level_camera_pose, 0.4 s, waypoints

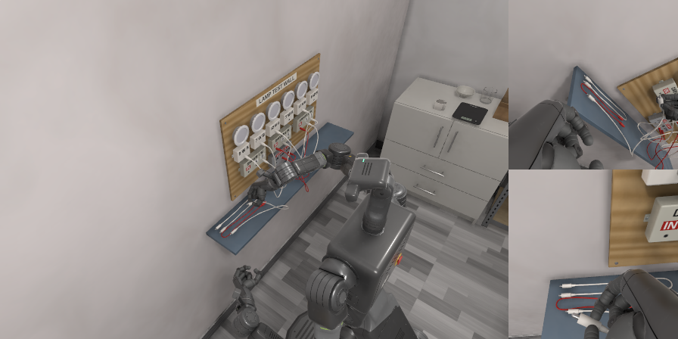R -65 1079 950, -40 80 -46, -49 24 84, 0, tips 18 35 106, 19 55 108, 6 45 63, -10 43 56, -22 42 51. L -58 1140 694, 58 6 81, 78 -32 -53, 9, tips 18 -30 106, 17 -65 108, 6 -43 74, -10 -40 66, -21 -39 60. Base. Camera 2149, -3 68 73, 100 5 0
R484770488460580454451524584000t500500500i500500500m500500500r500500500l500500500 L485785423558506581578468447009t500500500i500500500m500500500r500500500l500500500 B500500500

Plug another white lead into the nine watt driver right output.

R495748496444568452485549586000t502517490i504482487 L485785423558506581578468447010t500501500i500500499
